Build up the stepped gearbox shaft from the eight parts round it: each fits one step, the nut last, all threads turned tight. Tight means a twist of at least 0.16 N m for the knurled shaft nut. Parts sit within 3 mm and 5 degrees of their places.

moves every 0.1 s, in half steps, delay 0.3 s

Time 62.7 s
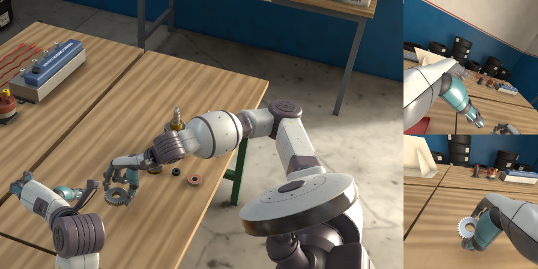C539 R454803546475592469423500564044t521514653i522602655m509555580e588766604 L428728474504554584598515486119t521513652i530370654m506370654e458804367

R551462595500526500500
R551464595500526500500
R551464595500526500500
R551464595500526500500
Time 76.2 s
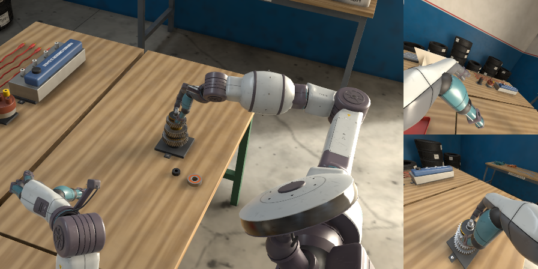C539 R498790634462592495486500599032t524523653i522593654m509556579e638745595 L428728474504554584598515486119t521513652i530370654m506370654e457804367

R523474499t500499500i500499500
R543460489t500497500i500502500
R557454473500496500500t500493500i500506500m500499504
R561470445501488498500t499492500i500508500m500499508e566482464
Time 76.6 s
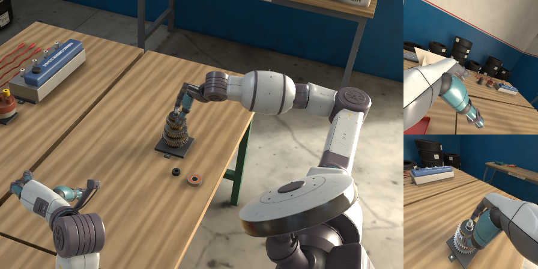C539 R499788634462592495486500599035t524521653i521596654m509556579e639744595 L428728474504554584598515486119t521513652i530370654m506370654e457804367

R554494418500482497500t498494500m500498509e569486461
R540516405498476499500m500500508e564486460
R531530401498474499500t499499500m500500506e556486462
R526536402498472499500e552488464
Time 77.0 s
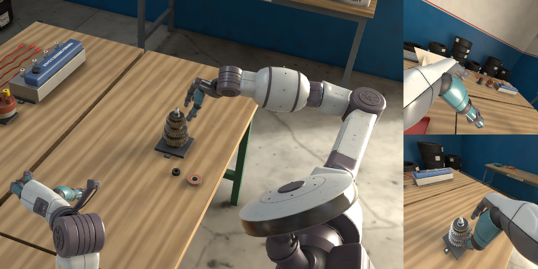C539 R509781628462592494483499598042t523515653i521600654m509555583e650741590 L428728474504554584598515486119t521513652i530370654m506370654e458804367

R527540403498470499500e545488463
R525550409498470499500e542490467
R522562417498472499500m500500501e533492472
R515576439498474499500e522494481
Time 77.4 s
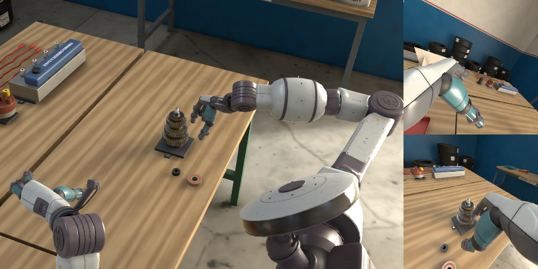C539 R517786608465593488466499594046t522512653i521603654m509554592e662738582 L428728474504554584598515486119t521513652i530370654m506370654e458804367

R510582463498478499500e509498492
R503572482498484499500
R501550496498490499500
R500528500
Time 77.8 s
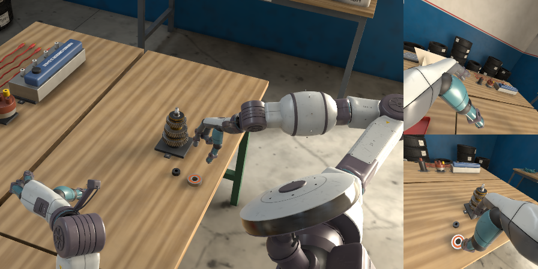C539 R522798591468593482448499585046t522512653i521603654m509554593e669736576 L428728474504554584598515486119t521513652i530370654m506370654e458804367

R500512500499498502500
hold
hold
hold
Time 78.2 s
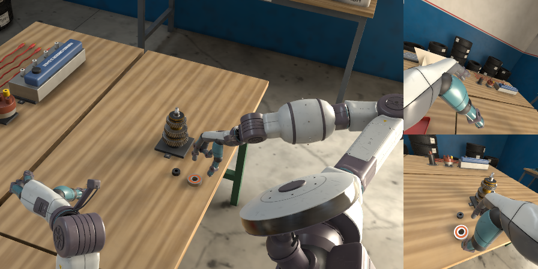C539 R523809589471593478441500581046t522512653i521603654m509554593e669736577 L428728474504554584598515486119t521513652i530370654m506370654e458804367

R488514493t500502500i500498500
R476532485t500505500i500495500
R473548483
R478552486t500504500i500496500m500500499
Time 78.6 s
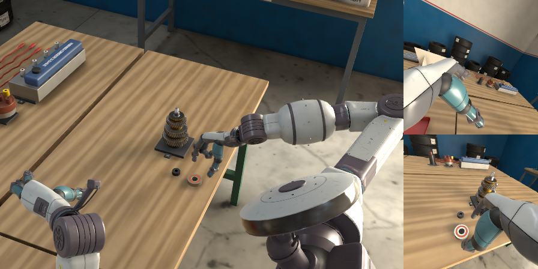C539 R523809589470593478441500581046t522512653i521603654m509554593e669736576 L428728474504554584598515486119t521513652i530370654m506370654e458804367

R486544492t500512499i501488499m500500497e481516518
R495532496t500501500i500499500m500501500e490512510
R501516498i500503500m500500501e496510502
Re500502500
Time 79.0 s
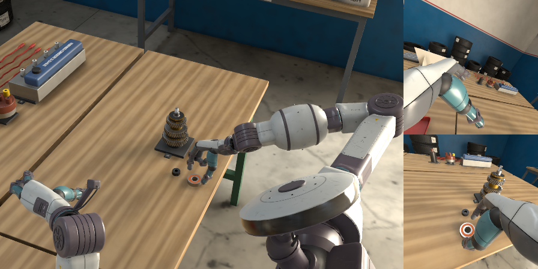C539 R518818586470593478441500581039t522517653i521598654m509554593e663739581 L428728474504554584598515486119t521513652i530370654m506370654e458804367

hold
Rt499498500
R500502500
hold
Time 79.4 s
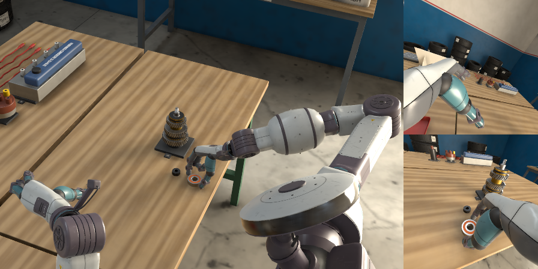C539 R518822585470593478441500581037t522519653i522598654m509554593e661741583 L428728474504554584598515486119t521513652i530370654m506370654e458804367

R500502500500498500500t500504500i500497500
R499502502500496500500t500505500i500495500
hold
Rt499505500i500496500
Ri500501500
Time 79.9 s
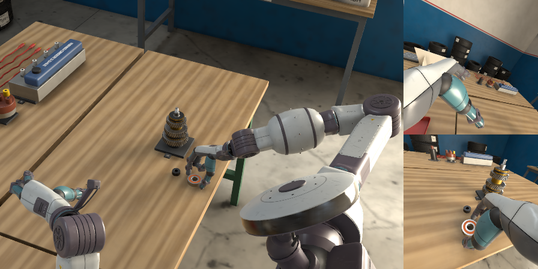C539 R518822585470593478440500580038t522518653i522598654m509554593e661740583 L428728474504554584598515486119t521513652i530370654m506370654e458804367

Rt499504500i500501500
Rt499504500
Rt500505500
Rt500500499
Rt500509498i501491499m500500499
